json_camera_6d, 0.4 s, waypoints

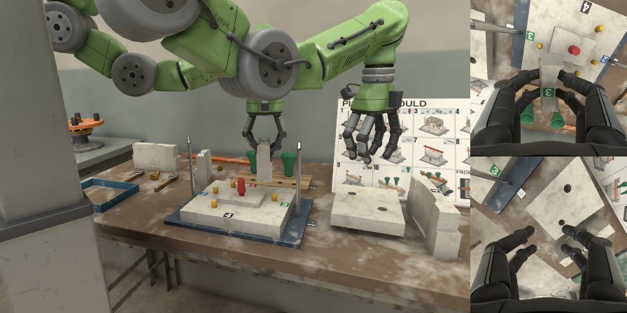R 293 -7 629, 4 96 29, 89 -17 43, 43, tips 18 -30 147, 18 30 146, -18 29 147, -18 -29 147. L 78 -23 757, 3 95 30, -99 0 12, 19, tips 18 18 146, 18 -17 145, -18 -17 145, -18 18 146. Base. Camera 371, -4 -96 -29
{"right": {"position": [0.293, -0.007, 0.629], "rotation": [-0.461, -0.241, 0.854, 0.887, -0.167, 0.431], "gripper": 0.043, "thumb": [0.018, -0.030, 0.147], "index": [0.018, 0.030, 0.146], "middle": [-0.018, 0.029, 0.147], "ring": [-0.018, -0.029, 0.147]}, "left": {"position": [0.078, -0.023, 0.757], "rotation": [-0.119, 0.301, -0.946, -0.992, -0.004, 0.124], "gripper": 0.019, "thumb": [0.018, 0.018, 0.146], "index": [0.018, -0.017, 0.145], "middle": [-0.018, -0.017, 0.145], "ring": [-0.018, 0.018, 0.146]}, "base": [0.000, 0.000, 0.000]}

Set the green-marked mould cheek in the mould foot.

{"right": {"position": [0.293, -0.007, 0.628], "rotation": [-0.461, -0.242, 0.854, 0.887, -0.167, 0.431], "gripper": 0.043, "thumb": [0.018, -0.030, 0.147], "index": [0.018, 0.030, 0.146], "middle": [-0.018, 0.029, 0.147], "ring": [-0.018, -0.029, 0.147]}, "left": {"position": [0.093, 0.007, 0.701], "rotation": [-0.352, 0.288, -0.891, -0.935, -0.069, 0.347], "gripper": 0.005, "thumb": [0.018, -0.015, 0.126], "index": [0.018, 0.029, 0.114], "middle": [-0.018, 0.028, 0.114], "ring": [-0.018, -0.028, 0.114]}, "base": [0.000, 0.000, 0.000]}
